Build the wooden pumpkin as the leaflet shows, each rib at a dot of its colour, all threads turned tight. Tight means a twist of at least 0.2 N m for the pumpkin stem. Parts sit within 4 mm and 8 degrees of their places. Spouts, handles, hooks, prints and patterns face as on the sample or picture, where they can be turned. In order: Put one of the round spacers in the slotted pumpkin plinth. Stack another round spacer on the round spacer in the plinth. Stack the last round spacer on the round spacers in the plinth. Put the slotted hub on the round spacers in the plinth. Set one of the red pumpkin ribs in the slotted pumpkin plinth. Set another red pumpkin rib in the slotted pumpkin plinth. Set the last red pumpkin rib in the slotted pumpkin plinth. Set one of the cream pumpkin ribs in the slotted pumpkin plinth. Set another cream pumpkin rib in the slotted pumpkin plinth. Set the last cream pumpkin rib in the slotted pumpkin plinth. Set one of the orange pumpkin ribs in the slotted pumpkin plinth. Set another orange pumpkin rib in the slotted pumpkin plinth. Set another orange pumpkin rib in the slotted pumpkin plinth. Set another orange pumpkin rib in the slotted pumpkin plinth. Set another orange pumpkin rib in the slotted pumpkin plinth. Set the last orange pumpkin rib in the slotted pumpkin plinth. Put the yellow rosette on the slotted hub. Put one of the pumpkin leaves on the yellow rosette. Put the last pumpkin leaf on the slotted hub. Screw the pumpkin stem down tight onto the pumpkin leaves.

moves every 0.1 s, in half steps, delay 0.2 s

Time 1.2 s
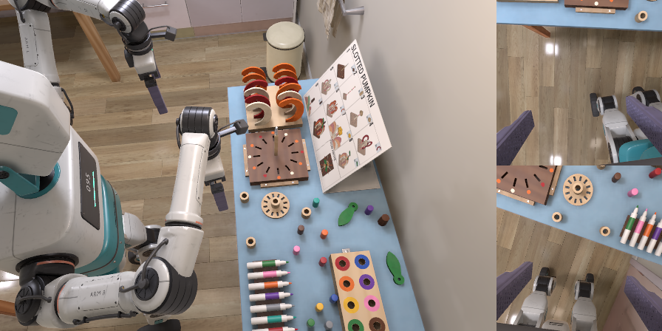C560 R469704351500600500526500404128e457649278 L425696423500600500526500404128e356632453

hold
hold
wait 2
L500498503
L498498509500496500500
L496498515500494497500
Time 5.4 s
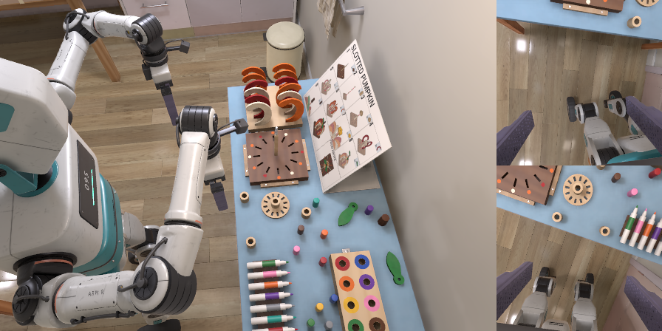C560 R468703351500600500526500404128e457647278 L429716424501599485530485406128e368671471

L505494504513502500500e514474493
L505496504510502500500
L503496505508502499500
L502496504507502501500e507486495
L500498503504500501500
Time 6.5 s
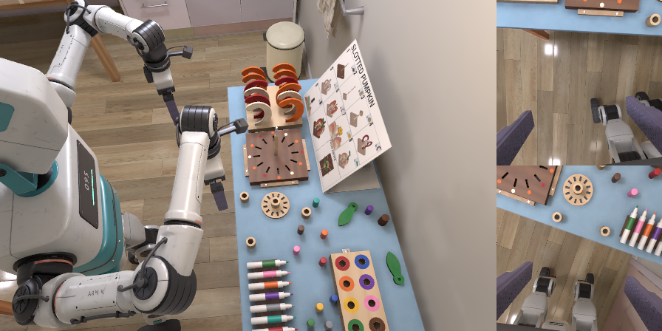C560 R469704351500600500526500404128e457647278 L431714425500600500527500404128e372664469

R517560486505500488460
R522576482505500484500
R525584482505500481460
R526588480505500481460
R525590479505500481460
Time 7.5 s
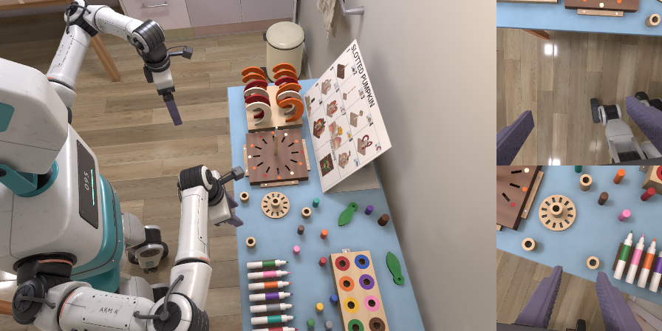C560 R479741343528596507526500404047e462662264 L431714425500600500527500404128e372664469

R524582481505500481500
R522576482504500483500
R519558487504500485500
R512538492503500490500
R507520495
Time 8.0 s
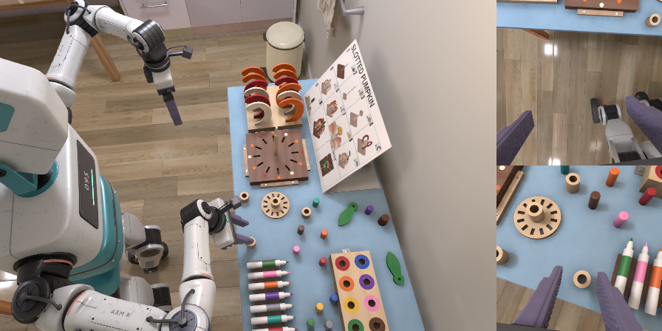C560 R486765337544589512526500403047e463674261 L431714425500600500527500404128e372664469

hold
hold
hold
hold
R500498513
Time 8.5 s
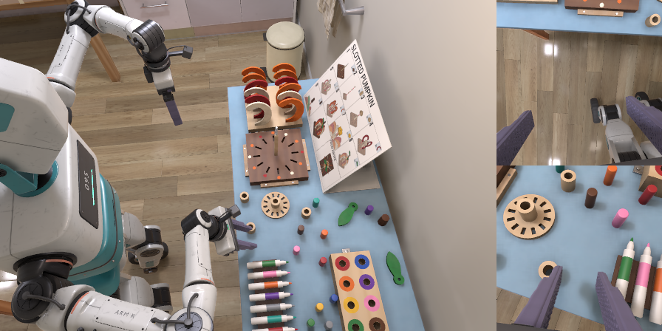C560 R488770336548587513526500403047e463678261 L431714425500600500527500404128e372664469

R500498528
R499500543
R498498550
R499498543
R499500530
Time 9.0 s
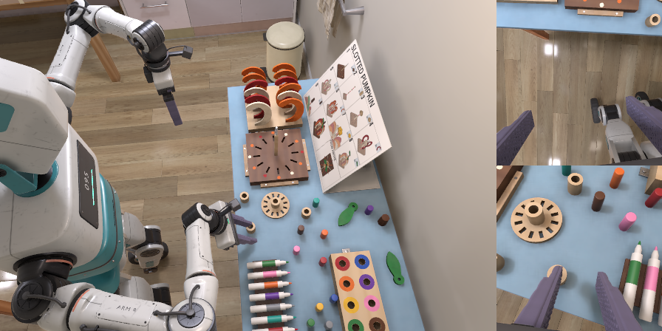C560 R488770342548587513526500403047e464679266 L431714425500600500527500404128e372664469

R499500517
hold
hold
hold
hold
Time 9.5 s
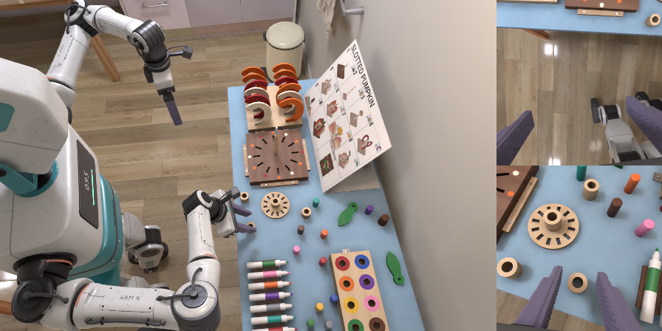C560 R487770349548587513526500403047e465680273 L431714425500600500527500404128e372664469

R501514498
R501530498
R500540500
R499546502
R500540500
R500530500
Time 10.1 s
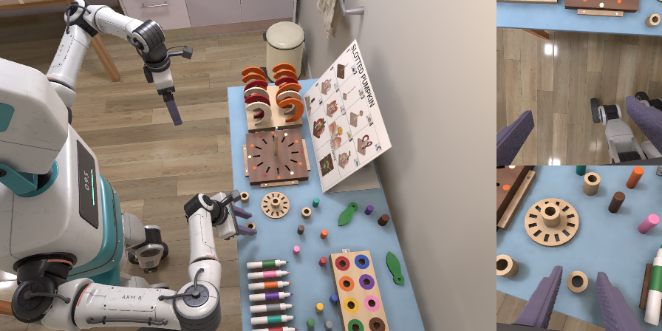C560 R488775349548587513526500403047e465683274 L431714425500600500527500404128e372664469

R500516500
R500506500
hold
hold
R500498500500500500460
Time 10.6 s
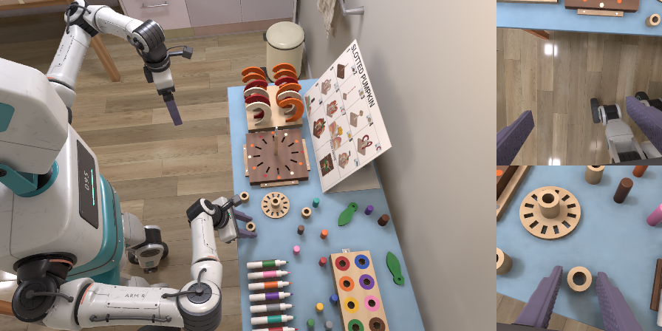C560 R488782349548587513526500403047e465688275 L431714425500600500527500404128e372664469

R500498500500500500460
R500500500500500500460
R500500500500500500468
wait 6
R500486500
R500468500
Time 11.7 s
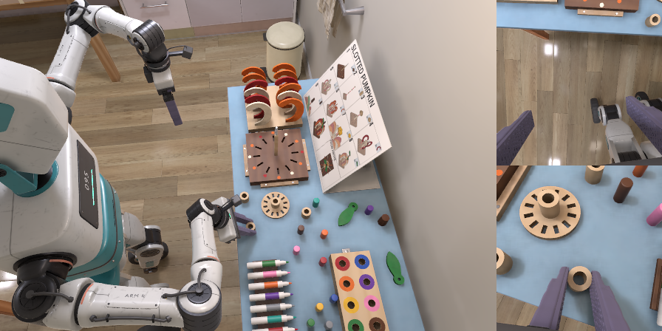C560 R487782349548587513526500403029e465688275 L431714425500600500527500404128e372664469

R500450500
R500442500
R500450500
R500464500e499470494
R500482500
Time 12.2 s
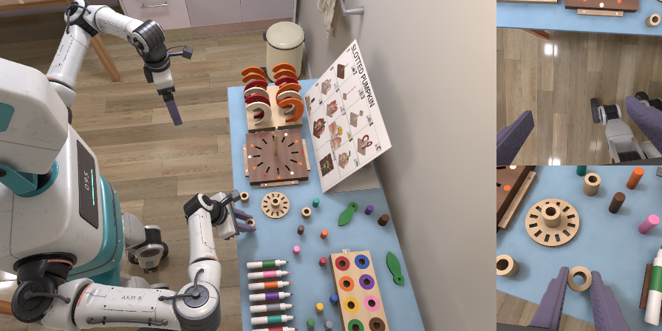C560 R487772349548587513526500404029e465682273 L431714425500600500527500404128e372664469

R500496500
hold
hold
B501500501
B507500509
B518500525
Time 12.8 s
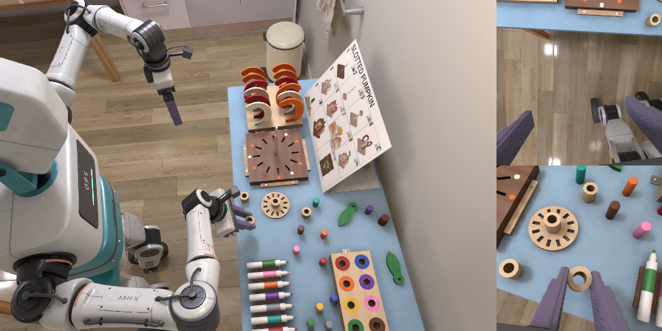C560 R488767349548587513526500403029e465678273 L431714425500600500527500404128e372664469

B531501542
R502502504 L502502504 B541502554
B546503561
R500500503 B547503563
B544502559
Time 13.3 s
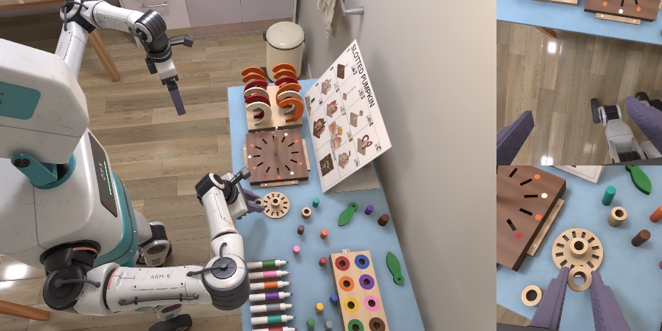C560 R498767372546587520539500408029e490678297 L431714439500600500540500408128e366664475

B537502550
B526501537
B514501520
R498498496503498500500 L500498497
R499498494
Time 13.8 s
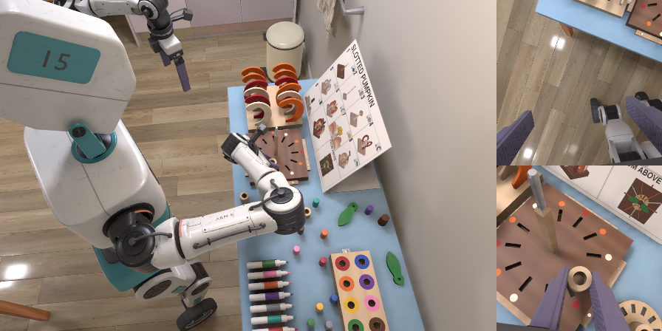C560 R507768404541587527555500417029e510678324 L429714458500600499556499417128e359664480

hold
R500500500500502500500
hold
hold
hold
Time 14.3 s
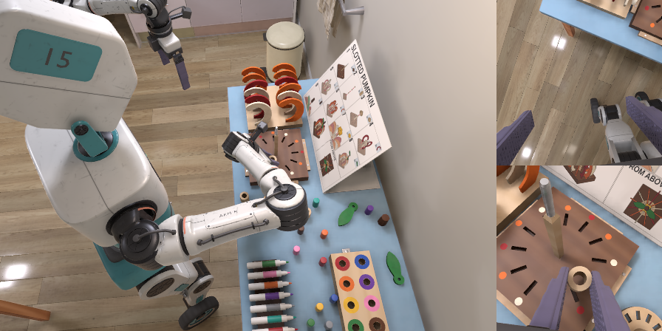C560 R507767404541586529556501417029e511678325 L429714458500600500557500418128e359664480

R500480500
R500458500
R502436501
R500422503
R502414504
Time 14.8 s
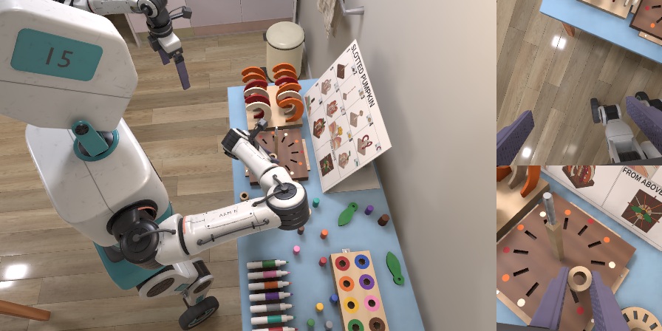C560 R507763404541586529556500417029e511675324 L429714458500600500557500418128e359664480

R501412508
R503412513
R506416521
R511434537
R514456553
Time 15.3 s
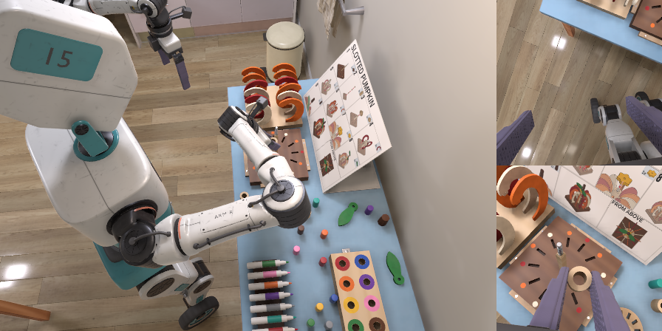C560 R508737407541586529556501417029e509661321 L429714458500600500557500418128e359664480

R513478550
R511490537
R506498518
R501500506
hold
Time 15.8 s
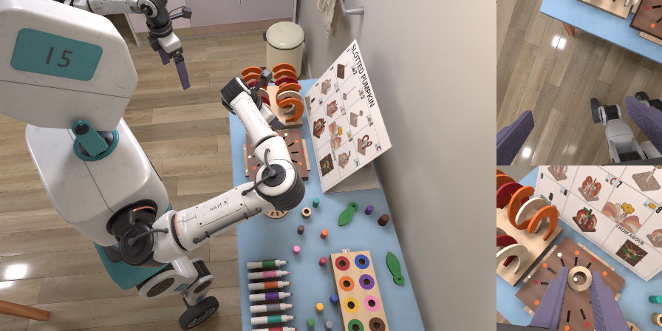C560 R511728418541587528556500417029e507659328 L429714458500600500557500418128e359664480

hold
R501516498497500500500
R501532498
R500548500
R500554500
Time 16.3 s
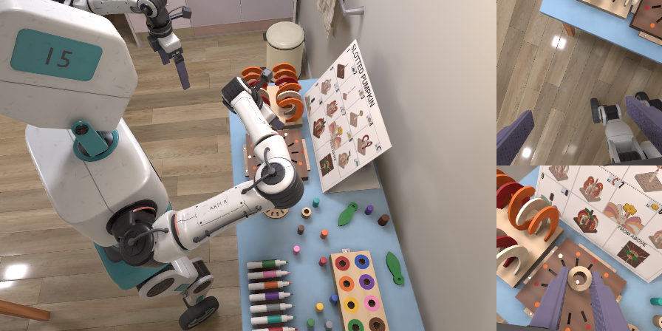C560 R511731418541587527556500417029e507660329 L429714458500600500557500418128e359664480

R500548500
R500534500e501510506
R499522502
R499516502
R500522500
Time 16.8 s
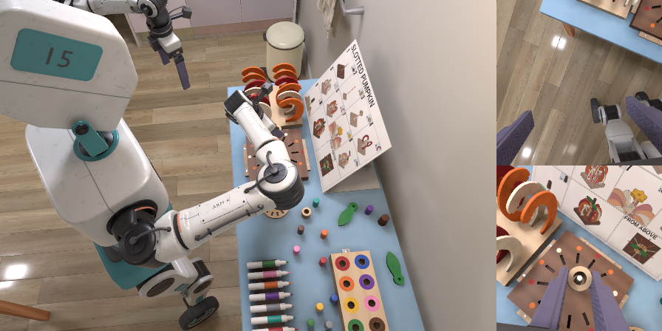C560 R511743418541587528556500417029e508665331 L429714458500600500557500418128e359664480

R501534498
R500552500
R500562500
R500568500
R500570500
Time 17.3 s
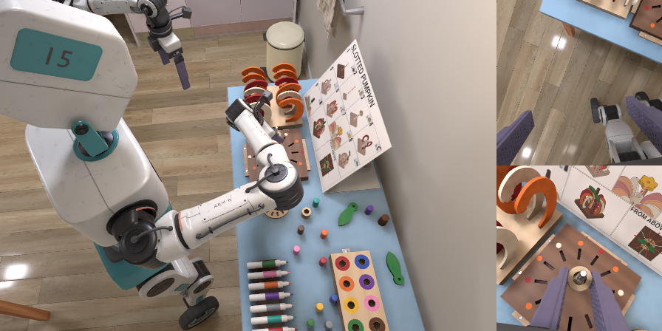C560 R511753418541587527556499417029e508669333 L429714458500600500557500418128e359664480

R500570500
R500566500
R500552500
R500536500
R498520499
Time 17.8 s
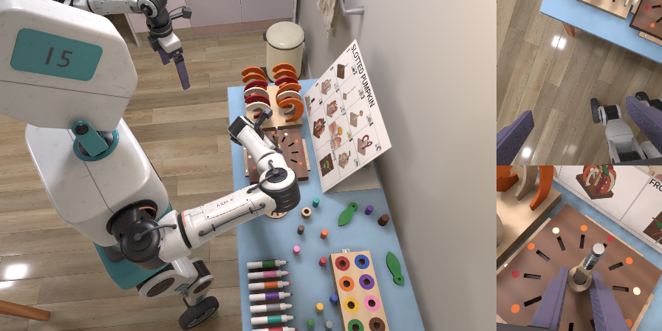C560 R511771418541587527556499417029e508680336 L429714458500600500557500418128e359664480

hold
hold
hold
R500502500500500500518
hold
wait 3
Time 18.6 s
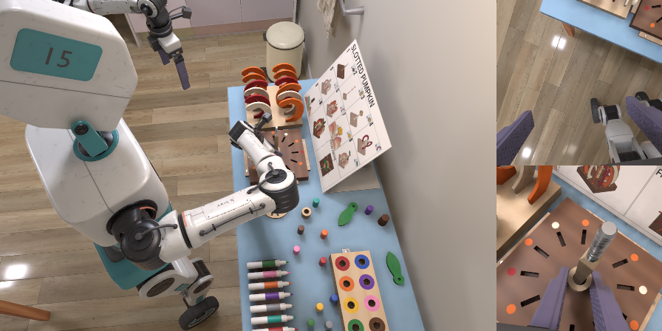C560 R511775418542587528556500417029e507684336 L429714458500600500557500418128e359664480

hold
hold
hold
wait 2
R500478500
R500454500
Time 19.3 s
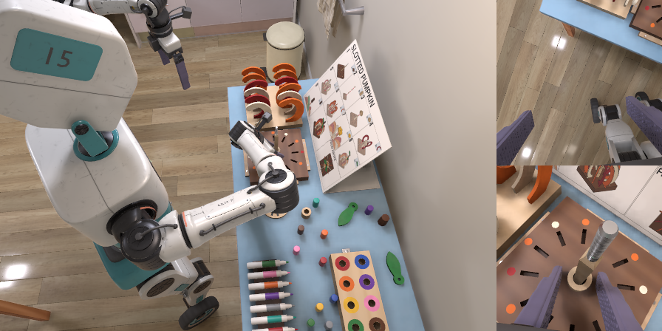C560 R511775418541587528556500417047e507684336 L429714458500600500557500418128e359664480

R500430500
R500414500
R500404497
R495404491
R478424469
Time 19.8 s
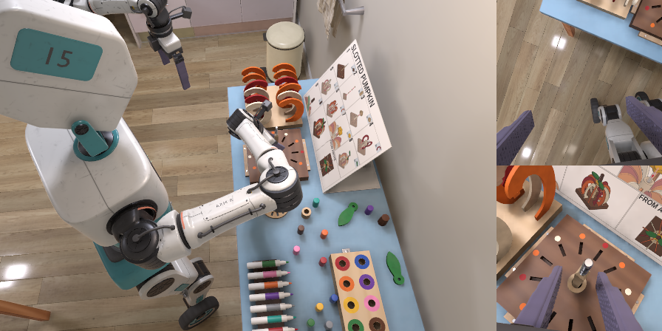C560 R511758418541587528556500417047e508675334 L429714458500600500557500418128e359664480

R462452446500502500500
R455494432500504500500e505480468
R451530427499506502500
R450550428
R452558429500504500500
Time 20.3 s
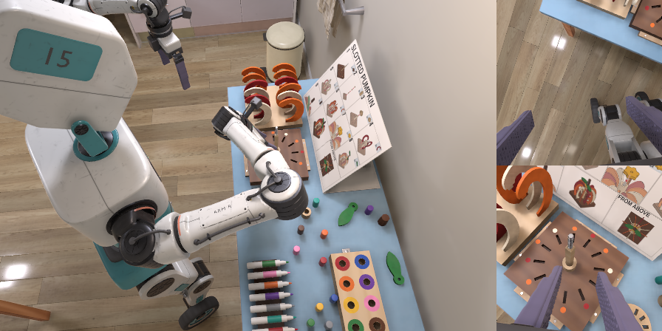C560 R502745406542586528555500416047e509664325 L429714458500600500557500418128e359664480

R453560431500504500500
R455562432
R457560436497504500500
R459554440
R466542454500502500500
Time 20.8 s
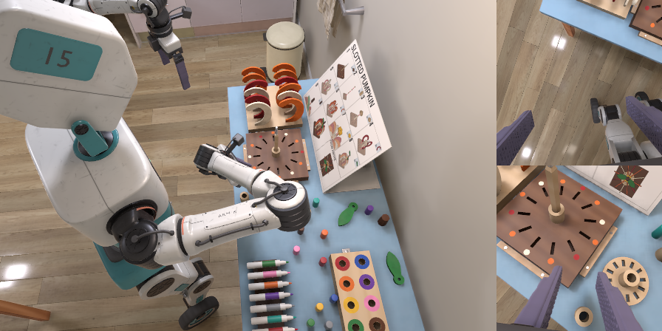C560 R489761386543587526552500415047e511672322 L429714458500600500557500418128e359664480

R477530468
R490516484
hold
hold
R498514499
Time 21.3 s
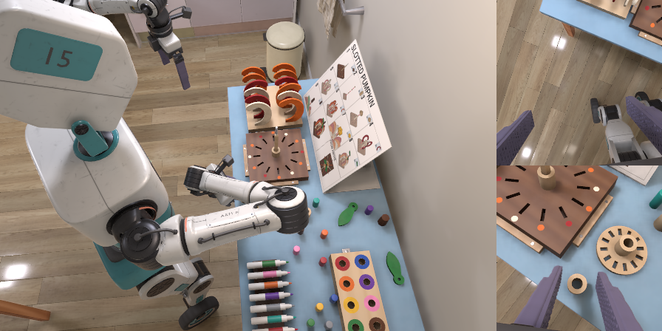C560 R482770377543586526551500414047e512681324 L429714458500600500557500418128e359664480

R498528499
R498540499
R500546500
R500540500
R500530500
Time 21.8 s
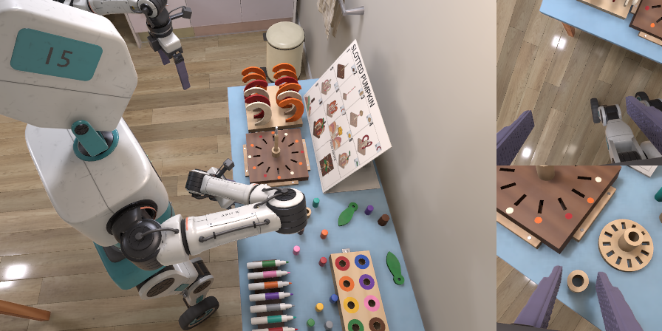C560 R482777377543587525551500414047e511685325 L429714458500600500557500418128e359664480

R500516500
hold
R499500502
hold
R500500500500502500460
R500500500500502500460
R500500500500500500460
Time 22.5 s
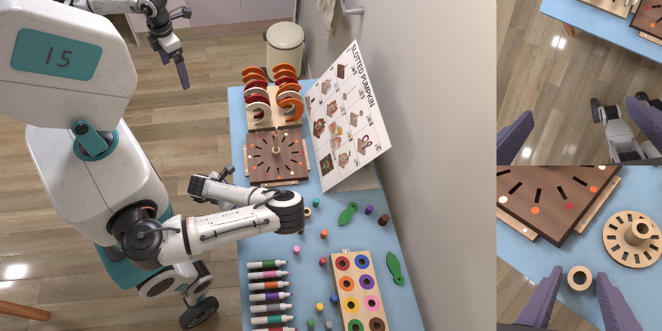C560 R482782377543587525551500414047e511690326 L429714458500600500557500418128e359664480

R500500500500500500467
hold
hold
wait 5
R500476500
R500450500
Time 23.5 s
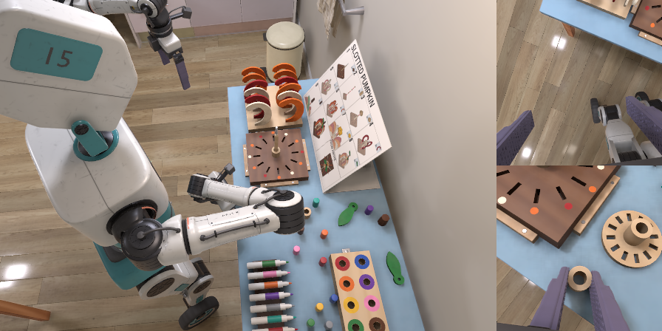C560 R482782377543587525550500413029e511690326 L429714458500600500557500418128e359664480

R500426500e508442491
R503406503
R513400516
R523404532498498499500
R533414548500496500500
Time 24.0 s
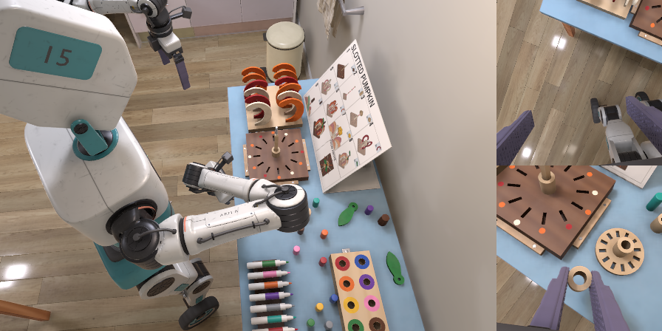C560 R483764378543587525550500414029e512678324 L429714458500600500557500418128e359663480

R543426561500496500500
R548436571
R552442576500496500500
R555448578
R556452580501496498500
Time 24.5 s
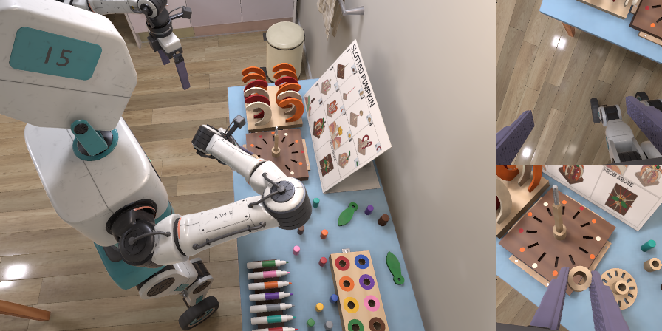C560 R493742393542587525552499415029e510663320 L429714458500600500557500418128e359664480

R553454580501496498500
R551458573501496498500
R541470560
R528484541503498500500
R515494520
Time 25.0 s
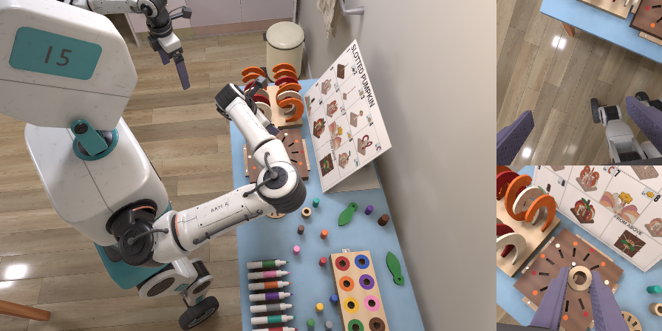C560 R508730414541587527555499417029e508659326 L429714458500600500557500418128e359663480

hold
hold
R500500500
R500502500
R500514500
R500530500
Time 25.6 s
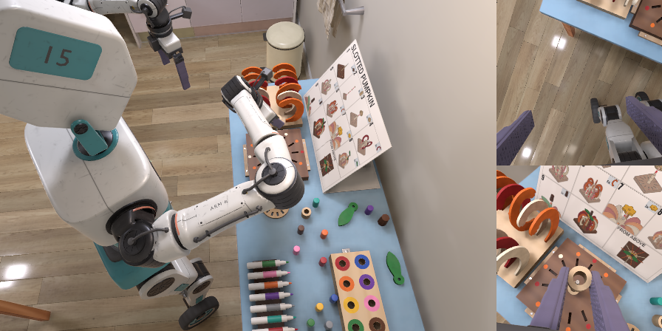C560 R511728418541587528556500417029e507660329 L429714458500600500557500418128e359664480

R502548501
R500558500
R500548500
R500534500
R500522500
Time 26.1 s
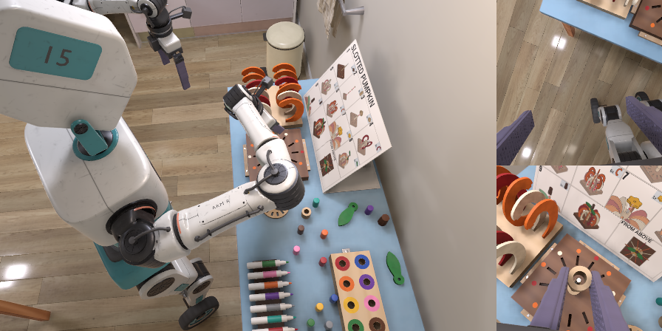C560 R511738418541587528556500417029e508664330 L429714458500600500557500418128e359664480

R500518500
R500524500e498506506
R500534500
R500548500
R500564500
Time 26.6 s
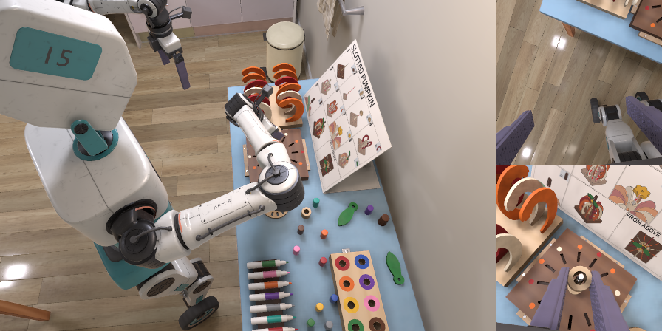C560 R511746418541587528556500417029e508668331 L429714458500600500557500418128e359664480

R500570500
R500566500
R500554500
R498538499
R498518499
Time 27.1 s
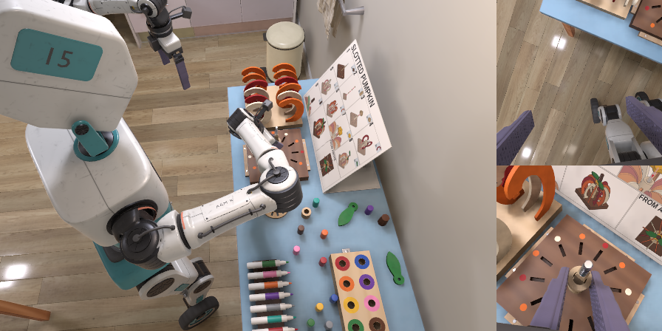C560 R511764418541587528556500417029e508678335 L429714458500600500557500418128e359664480

hold
hold
R500502500500500500518
hold
hold
hold
